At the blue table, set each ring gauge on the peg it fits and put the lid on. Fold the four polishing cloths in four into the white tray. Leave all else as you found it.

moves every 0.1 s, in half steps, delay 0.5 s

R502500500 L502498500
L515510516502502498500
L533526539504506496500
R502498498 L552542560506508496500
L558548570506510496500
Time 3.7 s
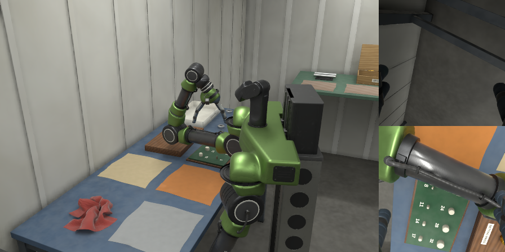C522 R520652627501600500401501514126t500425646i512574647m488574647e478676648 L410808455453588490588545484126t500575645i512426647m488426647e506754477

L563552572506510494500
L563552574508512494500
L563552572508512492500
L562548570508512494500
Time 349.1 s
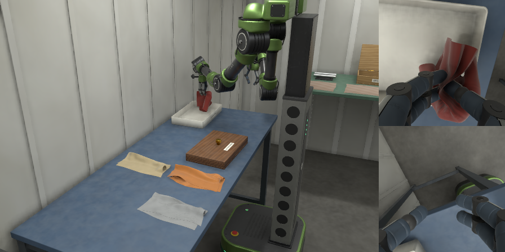C522 R606665843501600498575498433036t500473646i512526646m488526647e616659762 L519676815503600506541493591000t500510645i512498647m488498646e544632716

L489518468506500498500
L489516468506500496500
L487518466508500496500
L487520466508500496500
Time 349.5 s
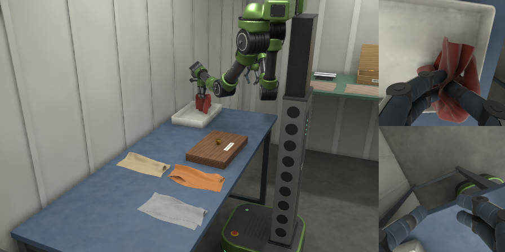C522 R606665843501600498575498433036t500473646i512526646m488526647e616659762 L518681811506599513540486590000t500510645i512498647m488498646e544637710

L487522466508500498500
L487520466508500498500
L487520466510500496500
L487518464510500496500
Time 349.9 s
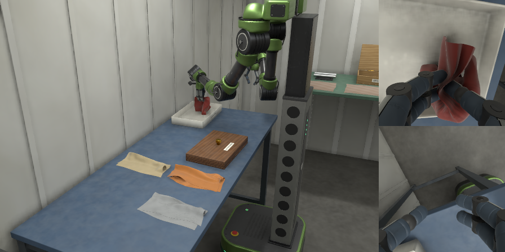C522 R606665843501600498575498433036t500473646i512526646m488526647e616659762 L516684807507598516540482590000t500510645i512498647m488498646e544641705

L487520464510500496500
L487520464508500496500
L487520464508500496500
L487518466508500498500
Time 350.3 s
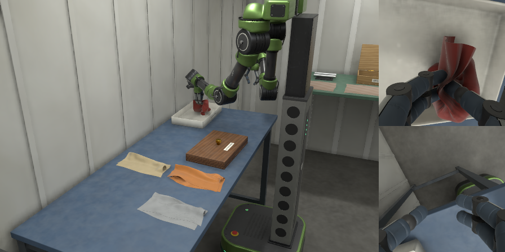C522 R606665843501600498575498433036t500473646i512526646m488526647e616659762 L513688801509597521540477589000t500510645i512498647m488498646e544644699

L489516466508500498500
L489514468506500498500
L489514466506500498500
L487512468506500498500
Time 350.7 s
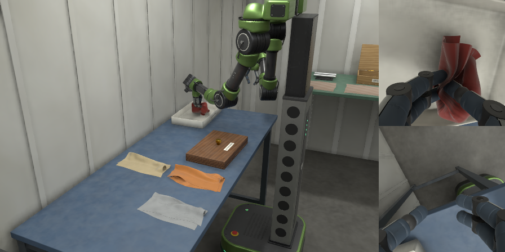C522 R606665843501600498575498433036t500473646i512526646m488526647e616659762 L511691796512596526539471587000t500510645i512498647m488498646e545648694

L489514466
L487512468504500498500
L489512468504500498500
L489512468506500498500
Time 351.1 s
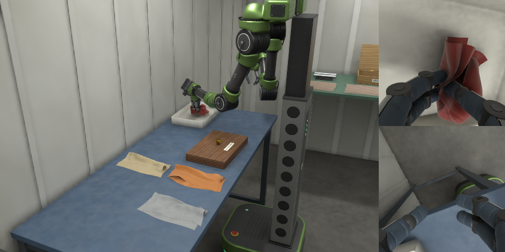C522 R606665843501600498575498433036t500473646i512526646m488526647e616659762 L508695791514594531538467586000t500510645i512498647m488498646e545650689

L489512466506500498500
L487512468506500498500
L487512470504500498500
L493508478
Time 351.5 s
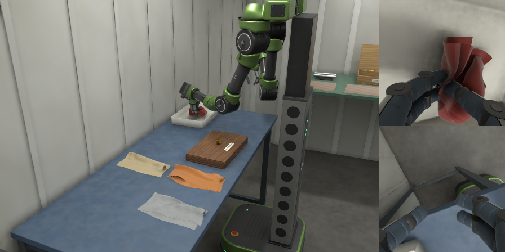C522 R606665843501600498575498433036t500473646i512526646m488526647e616659762 L506697786515593533538464585000t500510645i512498647m488498646e546651685

hold
hold
hold
hold
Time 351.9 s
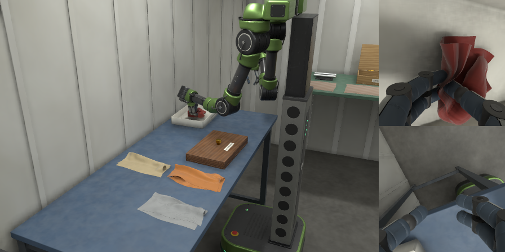C522 R606665843501600498575498433036t500473646i512526646m488526647e616659762 L504699781516592536537460584000t500510645i512498647m488498646e546653681

hold
L500498496
L498498496
hold
hold
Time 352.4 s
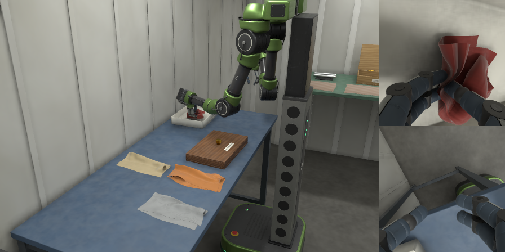C522 R606665843501600498575498433036t500473646i512526646m488526647e616659762 L503700778517591537537459584000t500510645i512498647m488498646e546653680

hold
hold
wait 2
Lt500482491i500514492m500513493
Lt500495496i500499497m500499498
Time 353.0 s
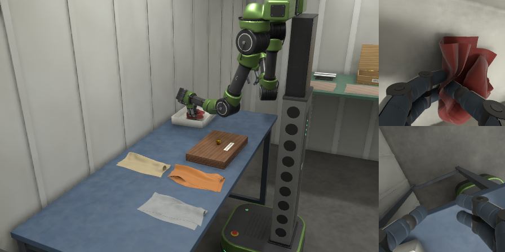C522 R606665843501600499575498433036t500473646i512526646m488526647e616659762 L502700778517591537537459584000t500510645i512498647m488498646e546653680

Lt500511500i500483499m500483500
Lt500517501i500479500m500478500
Lt500519502i500478501m500478501
Lt500510501i500487501m500488501
Li500495500
Lm500499500
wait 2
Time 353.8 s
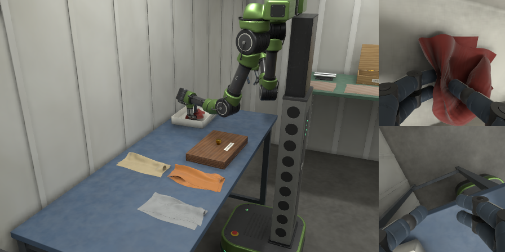C522 R606665843501600499575498433036t500473646i512526646m488526647e616659762 L502700778517591537537459584021t500520645i512483646m488482646e546653680

L500490492
L498480486
L495470482
L493466482
L493462484492500504500
L494456486482500509500
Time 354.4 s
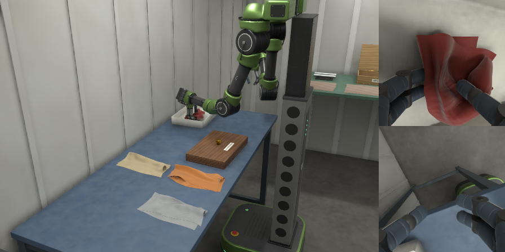C522 R606665843501600499575498433036t500473646i512526646m488526647e616659762 L502700778517591537537459584035t500527646i512475647m488474647e546653680

L494450492474500511500
L492448498470500513500t500504500i500496500m500496500
L488448510470500513500t500506500i500494500m500494500
L483450521472500511500t500504500i500496500m500496500
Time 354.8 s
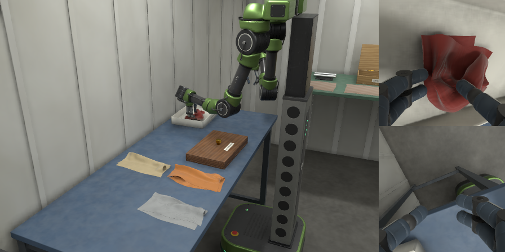C522 R606665843501600499575498433036t500473646i512526646m488526647e616659762 L501696776517591537537459584035t500527646i512475647m488474647e547654679

L477452531474502511500t500509500i500491500m500491500
L473454537474500511500t500504500i500496500m500496500
L471454541474500511500t500511500i500489500m500489500
L473456539476500511500i500491500m500491500
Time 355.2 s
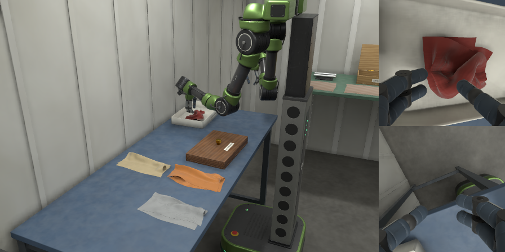C522 R606665843501600499575498433036t500473646i512526646m488526647e616659762 L500688774510597523539475588038t500528646i512473647m488473647e545652682

L481468527t500507500
L492482512492500504500
hold
hold
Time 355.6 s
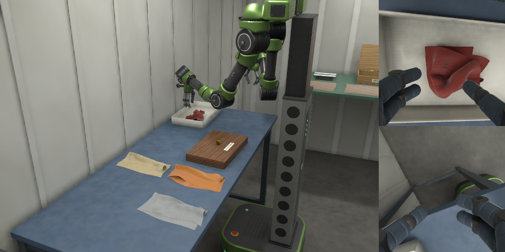C522 R606665843501600499575498433036t500473646i512526646m488526647e616659762 L496680780504600507541492591053t500536646i512466647m488466647e540647692

hold
R472502487500490500500 L489496464500490500500
R441504478500482500500 L478492433500480500500
R417506469500474500500 L469490407502470500500
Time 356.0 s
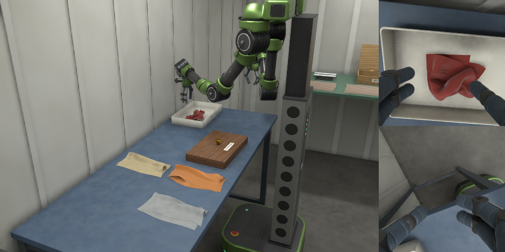C522 R606665843501600498575498433036t500473646i512526646m488526647e616659762 L492675784500600498541502591069t500543646i512458647m488458647e536640701

R411506465500472500500 L466488399502468500500
R411506467500472502500 L468488399500468500500
R411508469500472502500 L469488401500468500500
R413508471500472502500 L469490403498468500500
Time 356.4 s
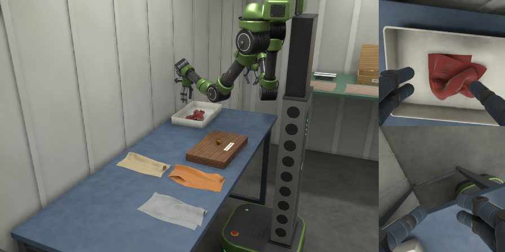C522 R603665842501600498576498435036t500473646i512526646m488526647e616659762 L492675782499600498538502592069t500544646i512458647m488457647e536640701

R411508469500472502500 L469490405500468500500
R411506469500474502500 L469488403498470500500
R411506467500474502500 L469490401500470500500t500501500i500499500m500499500
R413506467500474502500 L469492401498470500500
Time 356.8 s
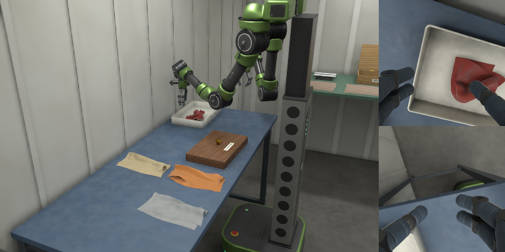C522 R588667837502600499586498449036t500473646i512526646m488526647e616660759 L486673765500600499520501598069t500544646i512458647m488457647e537646690

R415508469500472502500 L471496401500470500500t500502500i500498500m500498500
R417510467500472502500 L473500401498470500500
R421512465500474502500t500498500i500502500m500502500 L475504401500470502500t500502500i500498500m500498500
R425512463500478502500 L475506401498472502500i500498500
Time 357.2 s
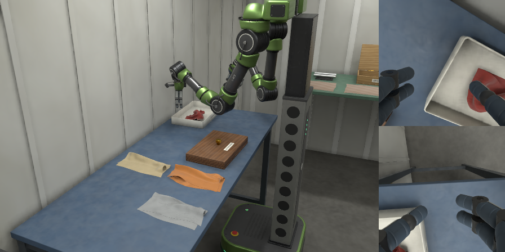C522 R572668832502600499593498463036t500473646i512526646m488526647e615660760 L480671749500600499501501600069t500544646i512458647m488457647e539650682

R429514462500480502500t500497500i500503500m500503500 L475508401498472500500t500502500i500497500m500498500
R431516460500480502500 L475508401498472500500i500498500m500498500
R433518458500480500500t500497500i500503500m500503500 L475510401500472500500t500503500i500498500m500497500
R433516458500480500500 L475508401500472500500t500502500m500498500
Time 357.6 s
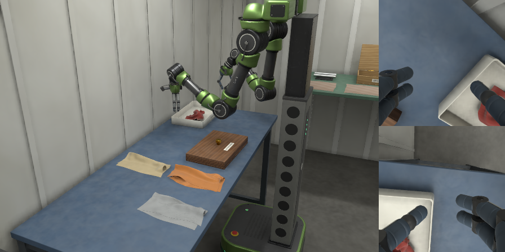C522 R557670827502600499598498479036t500473646i512526646m488526647e612659762 L474671732500600499483501599072t500545646i512456647m488456647e542653674

R435516458500480502500t500497500i500503500m500503500 L477508401500472500500t500502500i500498500m500498500
R435516458500480502500 L477508401498472500500i500498500
R435518458500480502500t500497500i500503500m500503500 L477508401498472500500t500502500i500497500m500498500
R435518460500480500500 L475508401498472500500m500498500
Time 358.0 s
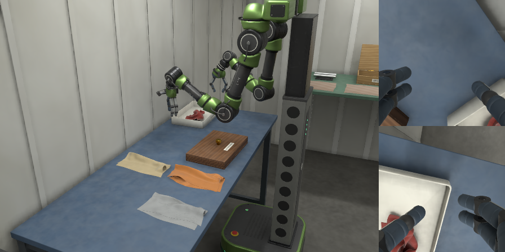C522 R544673821502600500600498492041t500470646i512529646m488528647e610659763 L469672715500600499467501594076t500547646i512454647m488454647e545655667

R435518460500480502500t500497500i500503500m500503500 L475508403500472500500t500503500i500497500m500497500
R435516460500480502500 L475508403500472502500i500498500
R435516458498480502500t500497500i500503500m500504500 L477508403498472502500t500503500i500498500m500497500
R435516458498480502500i500503500m500503500 L477508401498472502500m500498500
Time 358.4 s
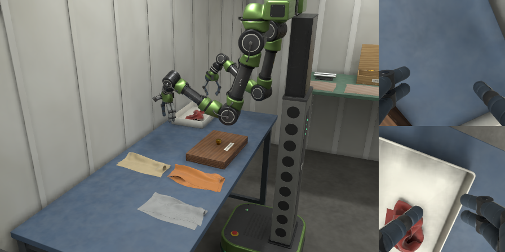C522 R532676814502600500600498504047t500467646i512531646m488531647e607659764 L465674698501600499451501587080t500549646i512452647m488452647e547657662

R435518458500480500500t500497500i500504500m500504500 L477508401498474500500t500502500i500498500m500498500
R435518460500482500500 L475508401500474500500
R437516462500482502500 L477506407498474500500
R457510473500488502500 L484504435498480500500
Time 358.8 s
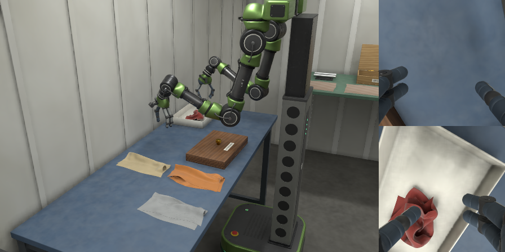C522 R521679807502600501599498516053t500464646i512534646m488534647e603658765 L460675681501600500437501578085t500552646i512449647m488450647e548657658

hold
hold
hold
hold
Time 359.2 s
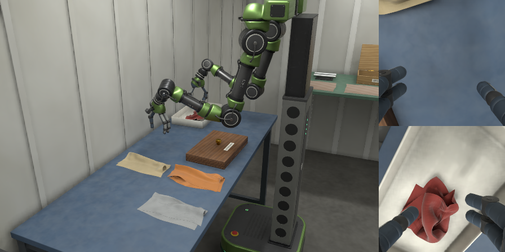C522 R509683801502600501596498527059t500462646i512538646m488538647e596657766 L455677664501600500426501567089t500554646i512448647m488448647e547657655

hold
L502500500
hold
L504500502
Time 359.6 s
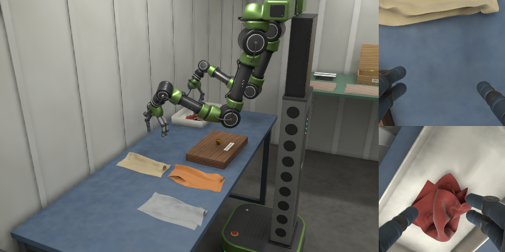C522 R504684798502600501595498531060t500461646i512538646m488538647e593656767 L453678658501600499421502562089t500554646i512448647m488448647e546656653

R502498500 L504500502
hold
hold
R502502498500492500500t500502500i500497500m500497500
R502506498500486500500t500505499
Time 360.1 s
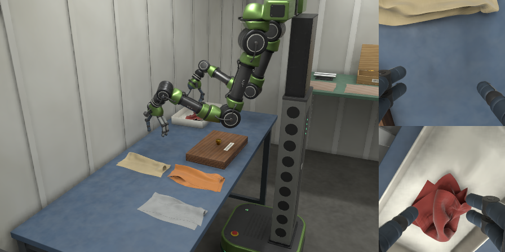C522 R504684798501600501595498531060t500461646i512538646m488538647e593656767 L453678658501600499421502562089t500554646i512448647m488448647e546656653

R502510496500480500500t500503500m500497500
R502510496500480500500t500505500i500495500m500495500
R502510496500478500500t500505500m500495500
R502510496500478500500t500505500i500495500m500495500
